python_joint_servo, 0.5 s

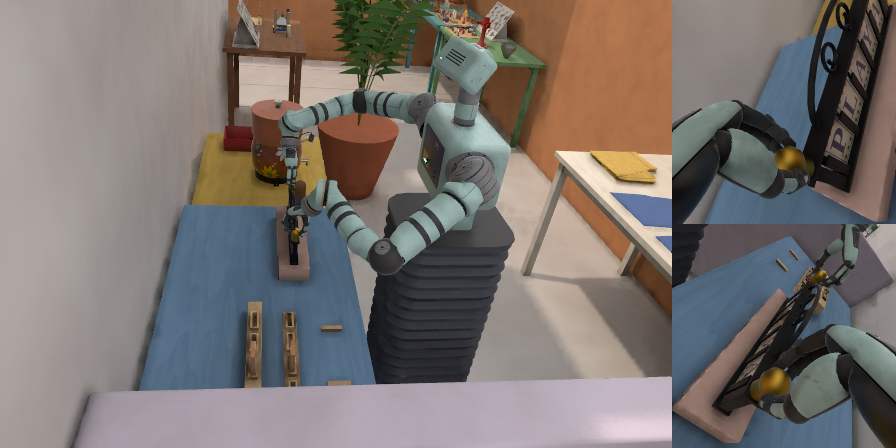R joints 50 66 -56 84 135 -75 -49, 469 -287 174, -1 -1 -100, 9 100 -1, 23, tips 13 21 104, 18 57 105, 3 56 104. L joints 51 35 -55 104 64 -81 59, 470 33 172, -1 1 -100, -82 57 1, 22, tips 13 -22 104, 18 -56 105, 4 -58 105. Torso joints 364. Base. Camera 595 1384 1113, -15 -82 -55, -99 12 9
right.servo_j([0.873, 1.156, -0.975, 1.462, 2.361, -1.317, -0.852])
right.gripper.move(0.023)
right.move_thumb(0.013, 0.021, 0.104)
right.move_index(0.018, 0.057, 0.105)
right.move_middle(0.003, 0.056, 0.104)
left.servo_j([0.896, 0.608, -0.962, 1.814, 1.111, -1.419, 1.033])
left.gripper.move(0.022)
left.move_thumb(0.013, -0.022, 0.104)
left.move_index(0.018, -0.056, 0.105)
left.move_middle(0.004, -0.058, 0.105)
torso.move(0.364)
base.move(0.000, 0.000, 0.000)

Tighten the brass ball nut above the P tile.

right.servo_j([0.846, 1.342, -1.114, 1.876, 1.400, -0.760, 0.499])
right.gripper.move(0.008)
right.move_thumb(0.015, 0.040, 0.098)
right.move_index(0.017, 0.043, 0.101)
right.move_middle(0.004, 0.052, 0.103)
left.servo_j([0.992, 0.588, -0.934, 1.452, 1.889, -1.334, -0.339])
left.gripper.move(0.008)
left.move_thumb(0.014, -0.041, 0.098)
left.move_index(0.017, -0.045, 0.101)
left.move_middle(0.004, -0.050, 0.103)
torso.move(0.365)
